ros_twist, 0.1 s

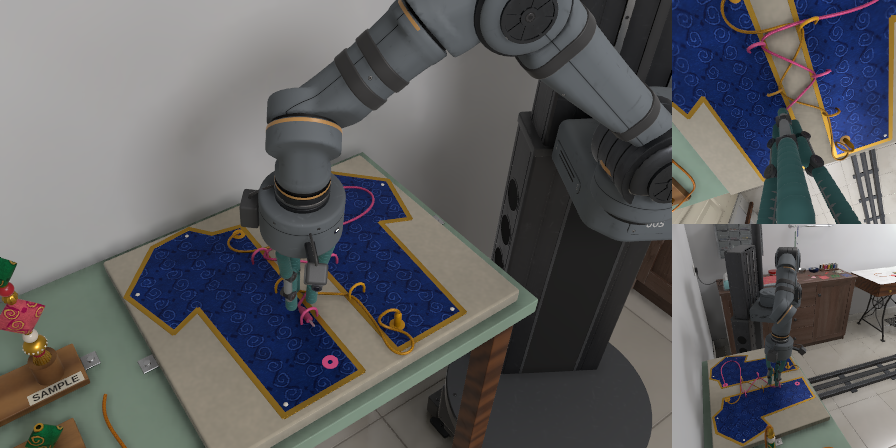R 195 -511 37, -12 -7 -99, -79 61 5, 18. Base. Camera 801 -478 715, -74 2 -67, 5 100 -2

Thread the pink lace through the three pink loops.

twist: {linear: {x: -0.001, y: 0.001, z: 0.009}, angular: {x: -0.05, y: -0.04, z: -0.34}}
gripper: {position: 0.018}
cmd_vel: {linear: {x: 0.000, y: 0.000}, angular: {z: 0.00}}
